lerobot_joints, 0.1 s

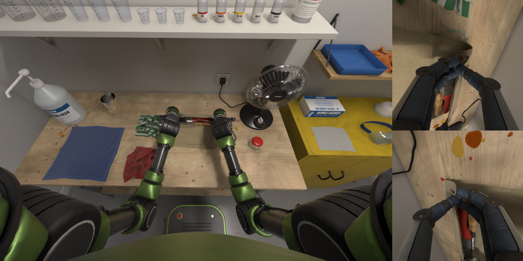R joints -16 1 104 -29 -38 -149, 631 -120 957, 53 0 -85, -85 6 -53, 0, tips 0 -5 144, 12 6 145, -12 4 146. L joints -15 3 105 -26 -39 -153, 638 120 966, 52 0 -85, 85 4 52, 0, tips 0 4 145, 12 -5 147, -12 -4 147. Torso joints 686. Base. Head 0 58. Camera 102 0 1677, 53 0 -85, 0 -100 0
{"right_j1.pos": -15.9, "right_j2.pos": 1.3, "right_j3.pos": 104.4, "right_j4.pos": -28.7, "right_j5.pos": -38.4, "right_j6.pos": -149.1, "right_grip.pos": 0, "right_thumb_x.pos": 0.0, "right_thumb_y.pos": -5.4, "right_thumb_z.pos": 143.9, "right_index_x.pos": 11.5, "right_index_y.pos": 6.0, "right_index_z.pos": 144.9, "right_middle_x.pos": -11.5, "right_middle_y.pos": 4.3, "right_middle_z.pos": 146.1, "left_j1.pos": -15.2, "left_j2.pos": 2.6, "left_j3.pos": 104.6, "left_j4.pos": -25.8, "left_j5.pos": -39.1, "left_j6.pos": -152.6, "left_grip.pos": 0, "left_thumb_x.pos": 0.0, "left_thumb_y.pos": 4.4, "left_thumb_z.pos": 145.0, "left_index_x.pos": 11.5, "left_index_y.pos": -5.3, "left_index_z.pos": 147.4, "left_middle_x.pos": -11.5, "left_middle_y.pos": -4.3, "left_middle_z.pos": 146.8, "t1.pos": 685.9, "forward.pos": 0.0, "left.pos": 0.0, "turn_left.pos": 0.0, "pan.pos": 0.0, "tilt.pos": 58.0}

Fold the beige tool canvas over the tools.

{"right_j1.pos": -16.2, "right_j2.pos": -0.1, "right_j3.pos": 104.8, "right_j4.pos": -31.0, "right_j5.pos": -36.4, "right_j6.pos": -146.8, "right_grip.pos": 0, "right_thumb_x.pos": 0.0, "right_thumb_y.pos": 23.3, "right_thumb_z.pos": 124.4, "right_index_x.pos": 11.5, "right_index_y.pos": -15.5, "right_index_z.pos": 133.2, "right_middle_x.pos": -11.5, "right_middle_y.pos": -20.3, "right_middle_z.pos": 132.0, "left_j1.pos": -15.6, "left_j2.pos": 1.0, "left_j3.pos": 105.2, "left_j4.pos": -27.9, "left_j5.pos": -37.1, "left_j6.pos": -150.5, "left_grip.pos": 0, "left_thumb_x.pos": 0.0, "left_thumb_y.pos": -27.1, "left_thumb_z.pos": 122.9, "left_index_x.pos": 11.5, "left_index_y.pos": 23.5, "left_index_z.pos": 130.6, "left_middle_x.pos": -11.5, "left_middle_y.pos": 22.0, "left_middle_z.pos": 131.2, "t1.pos": 685.9, "forward.pos": 0.0, "left.pos": -0.1, "turn_left.pos": 0.0, "pan.pos": 0.0, "tilt.pos": 58.0}
